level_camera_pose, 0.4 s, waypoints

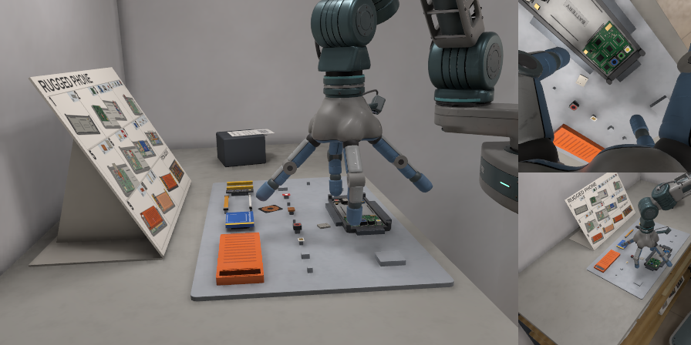R 122 227 719, 0 100 1, 3 1 -100, 117, tips 0 -68 158, 124 0 138, 0 68 157, -124 0 138. Camera 286, -1 24 97, 100 4 0
R530557430500600501503501400117t500500500i500500500m500500500r500500500

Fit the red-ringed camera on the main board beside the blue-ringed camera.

R524556430500600501503501400081t500519500m500481500
